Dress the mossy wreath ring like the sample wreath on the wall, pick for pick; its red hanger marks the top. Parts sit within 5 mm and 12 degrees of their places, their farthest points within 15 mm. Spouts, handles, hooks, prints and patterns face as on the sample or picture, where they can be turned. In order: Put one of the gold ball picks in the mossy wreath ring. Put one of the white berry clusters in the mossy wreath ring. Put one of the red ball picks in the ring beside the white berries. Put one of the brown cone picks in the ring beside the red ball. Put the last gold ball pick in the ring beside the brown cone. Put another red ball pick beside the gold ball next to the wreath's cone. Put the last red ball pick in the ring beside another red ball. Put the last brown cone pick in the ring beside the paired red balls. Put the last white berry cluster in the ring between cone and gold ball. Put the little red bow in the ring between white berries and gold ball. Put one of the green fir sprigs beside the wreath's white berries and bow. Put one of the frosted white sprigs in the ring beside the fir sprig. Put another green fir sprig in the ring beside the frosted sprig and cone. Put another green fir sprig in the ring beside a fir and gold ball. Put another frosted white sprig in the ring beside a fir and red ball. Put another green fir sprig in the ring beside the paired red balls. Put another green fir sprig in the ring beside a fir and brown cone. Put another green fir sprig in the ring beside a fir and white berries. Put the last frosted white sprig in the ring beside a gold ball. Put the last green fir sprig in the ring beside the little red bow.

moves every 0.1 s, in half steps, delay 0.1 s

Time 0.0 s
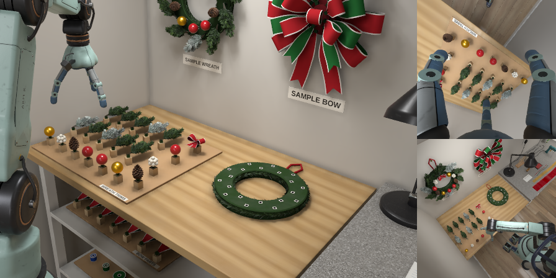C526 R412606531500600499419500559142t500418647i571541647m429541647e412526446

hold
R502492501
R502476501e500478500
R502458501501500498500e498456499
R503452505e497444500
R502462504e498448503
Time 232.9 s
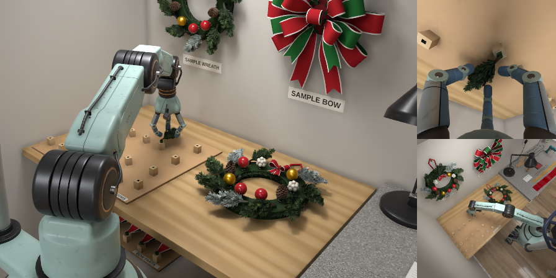C526 R466659588500599512411494546046t500467646i525518644m476517644e457575497

R503464500i489485494m512485493
R508446496
R519436492500504500500
R545436482500510500500i489486494m511486494
R575446470497516500500
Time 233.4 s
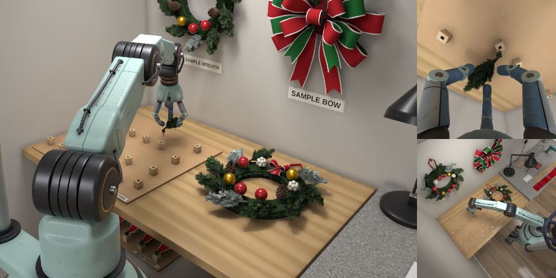C526 R470646587500599512412494548045t500467646i525516644m477515644e458570495

R595464463497522500500
R606482459497528500500t500518494m509486495
R610492457497532498500
R612498456497534498500
R610500457497536498500t500519493i490486495m509486495
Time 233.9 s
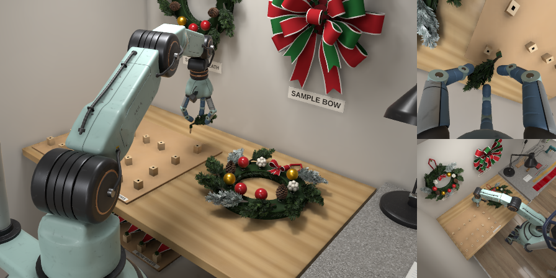C526 R494639578503599510425495566045t500466646i525516644m476514644e469561489

R609502456497536498500
R609502456500536497500i491486495
R610500457500536497500
R613498457498536496500
R613500457498534496500i492486495m508486495
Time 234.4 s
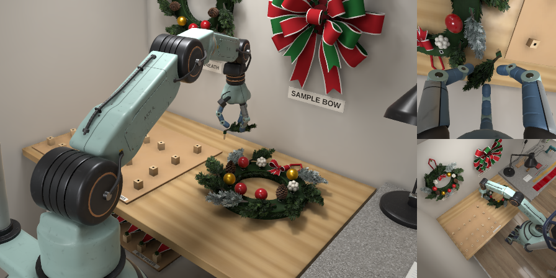C526 R528639564508599506454498589045t500466646i525515645m476514644e483563484

R609502459501532496500
R609504456501530496500
R598516460500524497500
R583534469500518497500
R556550481500512497500i493485495m506486495
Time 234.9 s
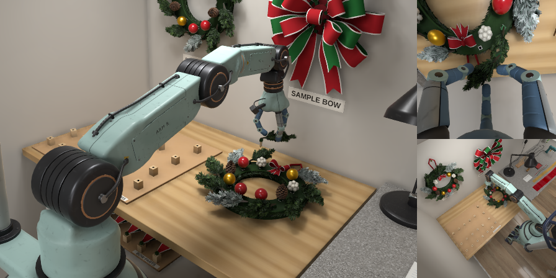C526 R558642553512599504480499598045t500465646i525515645m476513644e497576480

R527552491501506498500
R508536499
R502516501
R500506500
Ri494486496m505486496
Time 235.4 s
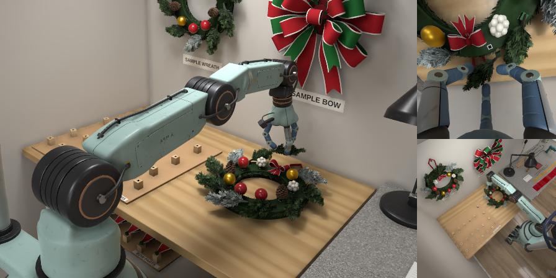C526 R563651551513599503484499599045t500465646i526514645m476513644e502586480

hold
hold
hold
R504500495
R507502491497500500500
R510504487
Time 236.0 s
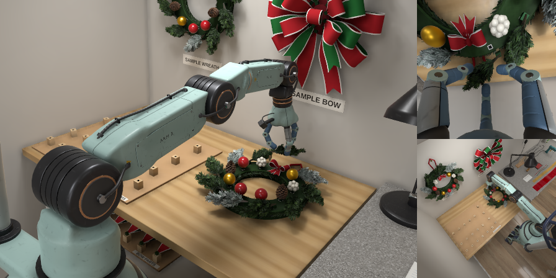C526 R563651550513599504484499599045t500465646i526514645m476513645e502585480

R511508489499500502500
R509506489
R506510492
R504510498
R502516504498500499500
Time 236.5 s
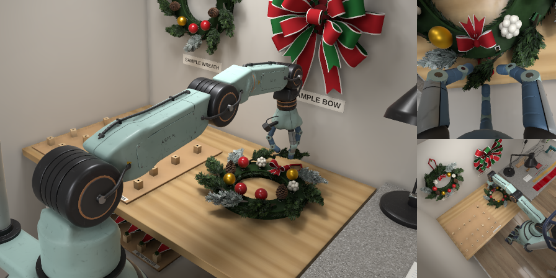C526 R566653547512599502484500599045t500465646i526514645m476513645e503587479

R502514504499500494500
R499512502499500492500
R497508498499500492500
R498512499499500492500
hold
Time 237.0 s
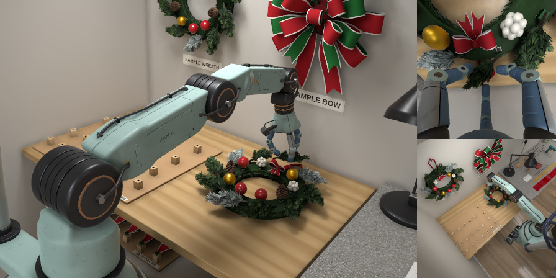C526 R566656548516599501484501599045t500465646i525514644m475512645e502583479

R502508501
hold
R501506498
hold
hold
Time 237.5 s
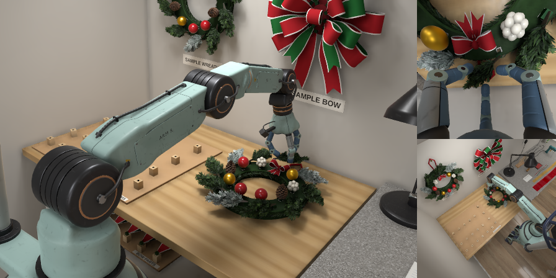C526 R566657548518598501484502599045t500465646i525514644m475512645e501582479

R504504498500500503500t500516495i495493498m505491497
R504500498499500507500t500505499i499496500m502497499
R505496497502500507500t500499500i501500500m499500500
R507492495505500507500t500497500i503501500m497501500
R507480495508498506500t500496500i504501500m495502500
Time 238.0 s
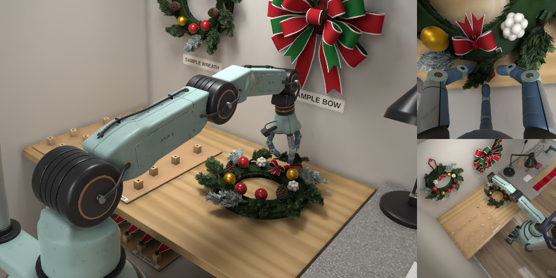C526 R566657547514599502485500599047t500463646i525515645m475513645e503585479

R505474497507498508500t500492500i511505501m486507501
R500472497505498507500t500491500i513506501m486509501
R496474499505500507500t500505500i505502502m504499501
R488480499501500506500t500511500i502501501m510496500
R483490499496500505500i500500501m511495500
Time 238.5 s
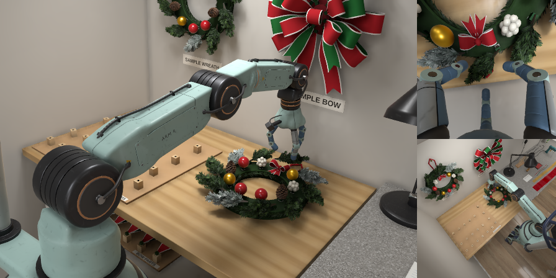C526 R567651547508599508484494598071t500454646i536521646m463520646e505581476

R477496500493500505500t500512500i501501500m511495500
R473500499493500505500t500512500m510494500
R474502497495500506500t500512500m510494500
R477502497495500506500t500512500m511494500
R481504498495500503500t500512500m509495500
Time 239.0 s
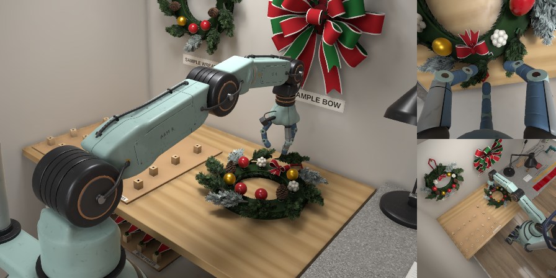C526 R560649546503600504484497599045t500475647i537522647m480511647e503579477

R487506500496500502500t500505500m505497500
R492508501t500505500m505497500
R497510500499500502500t500505500m505497500
R500510500
R498516499t500505500m505497500
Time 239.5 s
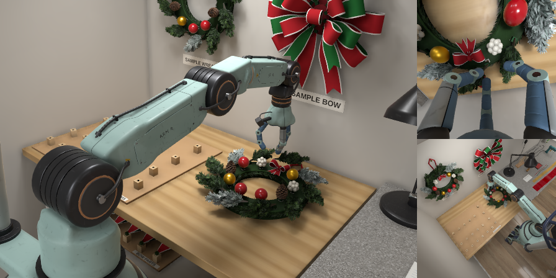C526 R557651546501600500484500599030t500486647i537522647m490506647e502580478

R498520499t500505500m505497500
R497524500t500505500
R497528500499500502500t500505500
R497530500t500511494i484491497m513491491
R497526500t500521486i470482489m526484478
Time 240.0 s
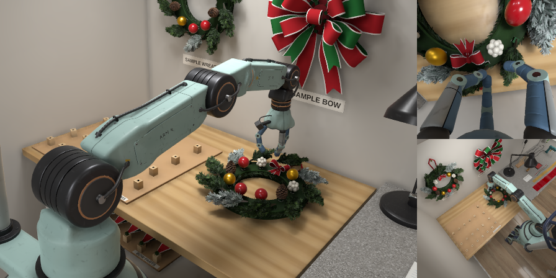C526 R557654546501600501484500599022t500493647i537522647m496504647e502581478

R499522502499500502500t500529478i461477480m534478465
Rt500527480i471483483m531477467
Rt500525482i485492492m527476470
Rt500498503i506507508m493495503
Rt500494505i507512511
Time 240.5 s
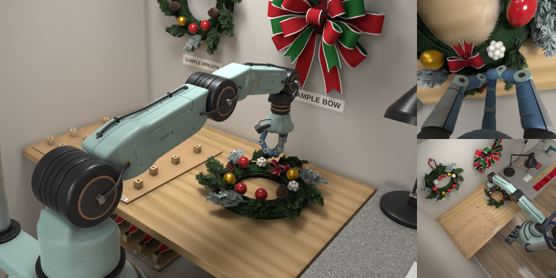C526 R557657546500600500484500599002t500502642i512499636m508509642e502583479

Ri506513510
Rt500485503i497506504m482499503
R500506497t500480502i498503500m478503503
R500496497t500482502
R500474497t500484503i501501500m484503503
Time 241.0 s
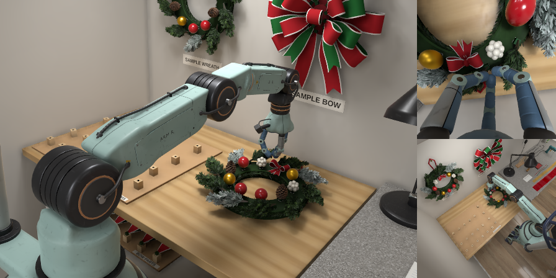C526 R556657546500600500484500599007t500493644i516509647m498509644e502583479

R498450496t500491501i502501500m489501501
R493420489t500484500i512507500m484506500
R489400481t500476500i522513500m477512500
R482388471t500467500i531517500m470517500
R477386461t500463500i534520500m467519500
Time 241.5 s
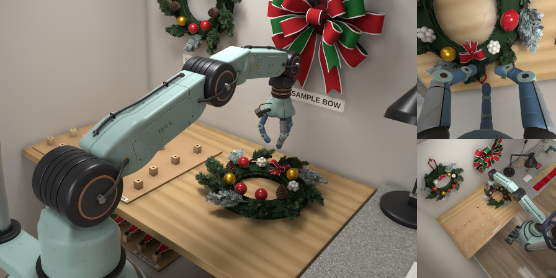C526 R555640544500600500484500599046t500467647i526515646m473515647e500571476

R472386452t500461500i536520500m465520500
R469392445t500476500i526515499
R467398441
R464400436t500494499
R462404432
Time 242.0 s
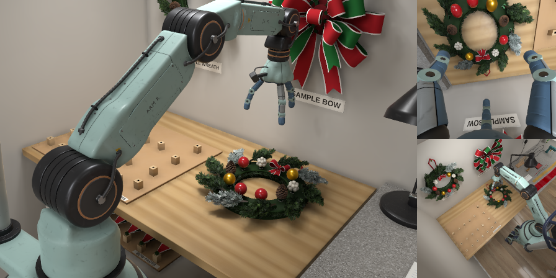C526 R548609531500600501484500599142t500421648i570540647m430540647e491543464

R462410432t500497499
R468430444t500501500
R477450459
R487472477
R495488491
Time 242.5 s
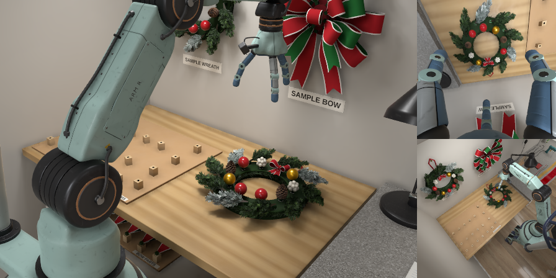C526 R539589515500600501484500599142t500418647i571541646m429541647e481525449

hold
hold
R500500500
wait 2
R507496521t500512500i489494500m510494500
R512490546501500498500
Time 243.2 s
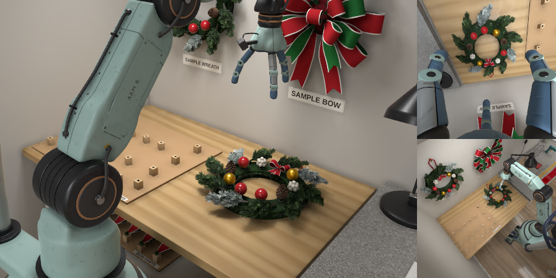C526 R538586513500600500484500599142t500418647i571541646m429541647e480524448

R522494579505500497500t500511499i490494500m509495499
R527500601507500495500t500507499i491495499m508496499
R526514597507500495500t500506500i490494500m509495500
R522526589508500496500t500505500i490494500m510494500
R516544576508500496500t500506500i489494500m510494500
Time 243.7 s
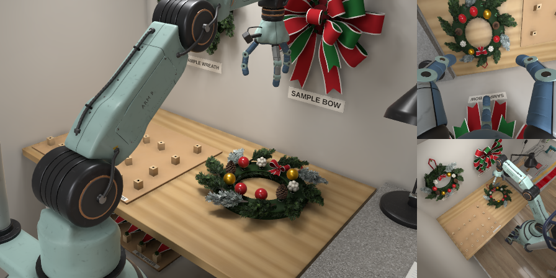C526 R544586534503600503484497599114t500434647i555532646m444533647e489542465

R514578570507500495500t500507500i490494500m509494500
R514604560t500508500i490494500m510494500
R516616551504500498500t500508500i490494500m510494500
R517626546t500508500i490494500m510494500
R516626538t500509500i490494500m510494500
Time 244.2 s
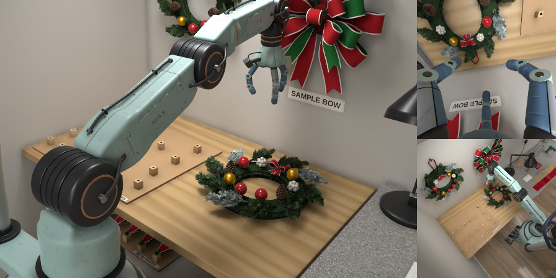C526 R548609552506600508484493599085t500444647i541523647m458524647e495565477

R515628530t500509500i490494500m511494500
R511628521t500511500i490494500m511494500
R507614513501500498500t500512500i489494500m511494500
R503588505t500512500i489494500m511494500
R502556501t500512500i489494500m511494500
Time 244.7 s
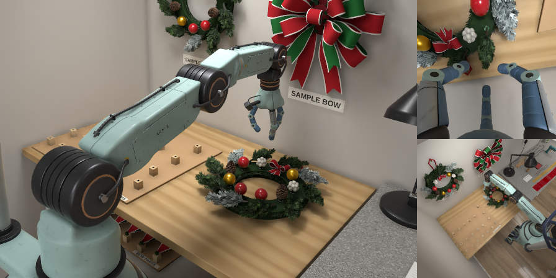C526 R551643559506599508484493598053t500459647i526515647m473515647e497580482

R502528501t500512500i489494500m512493500
R502510501t500512500i490494500m511494500
R500502500t500513500i495497500m506497500
Rt500513500i496498500m504498499
Rt500504499i496497498m505497498
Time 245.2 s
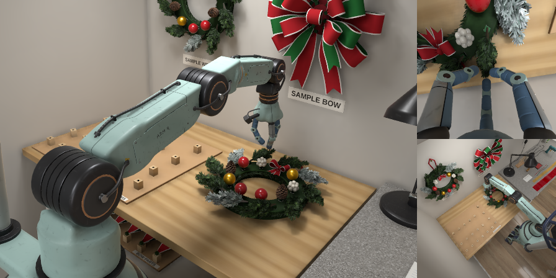C526 R551651559506599509484492598018t500477647i512507647m488507647e497581482

Rt500509495i485491491m515491491
Rt500503499i496498498m503498498
Rt500511496i490494494m510494494
Rt500514493i483492488m517492488
Rt500516491i480490485m520490485
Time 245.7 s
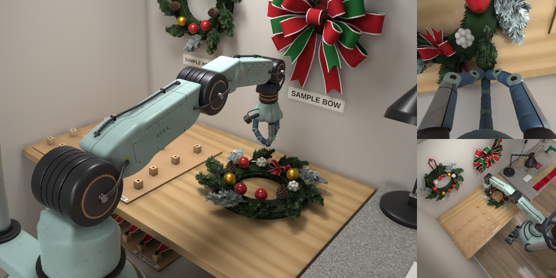C526 R551651559506599509484492598001t500488644i506502644m493502644e497581482

R500504500t500499503i500502503m500501503
R500512500t500498503i501502503m499502503
R500518500t500499503i501501503
R500518500t500503501i498499501m503499501
R500514500t500504500m503499500
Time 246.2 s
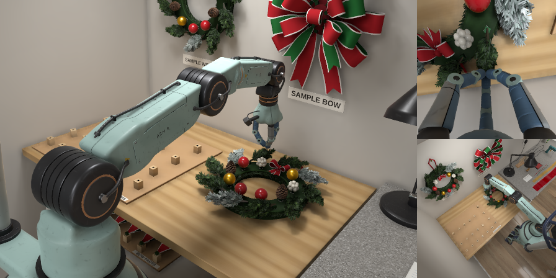C526 R551653559506599509484492598002t500489646i507503647m493503647e497582482

R500512500t500505500
R500508500t500506497i492496495m508496495
R501506498t500517490i478488484m522488484
R501506498t500526482i467481471m533481471
R502504497t500528479i465480465m536480465
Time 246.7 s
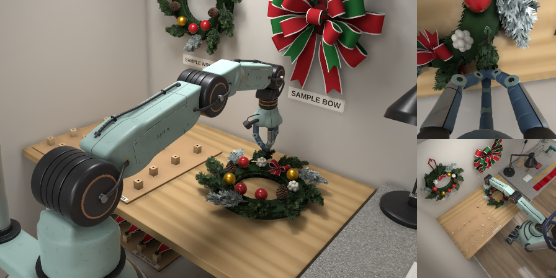C526 R551656559507599509484492598000t500493647i506503647m494503647e497582482

R504502495499500502500i465480466m535480466
R504502495t500527480
R502500497
R501498498
R500494500
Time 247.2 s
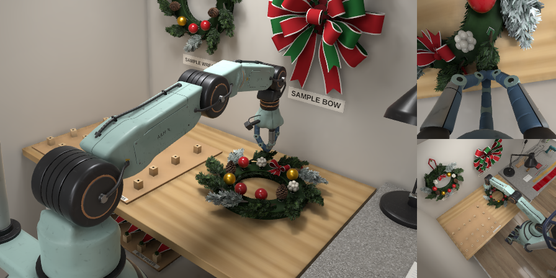C526 R552656558506600508484493598000t500494646i505503646m495503647e498582482

R500488500
R500482500
R500478500i466480466m534480466
R500480500t500522485i471483474m529483474
Rt500516490i478486482m522486482
